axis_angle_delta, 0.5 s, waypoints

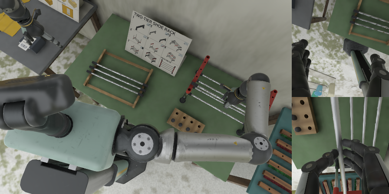R 415 -613 246, 2 2 -100, 95 -32 2, 6, tips 0 -12 144, 23 11 146, 0 12 145, -23 12 145. L 430 361 444, -1 1 -100, 0 -100 -1, 126, tips 0 76 145, 23 -74 147, 0 -74 147, -23 -74 147. Base. Camera 39 -260 1260, 28 8 -96, 24 -97 -1

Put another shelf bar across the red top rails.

right position: 0.0 0.1 0.1; rotation: 0.76 -0.36 -0.54 0.1; gripper: 0.9; thumb: 0.0 -0.1 0.0; index: 0.0 0.2 0.0; middle: 0.0 0.2 0.0; ring: 0.0 0.2 0.0
base: 0.0 0.0 0.0
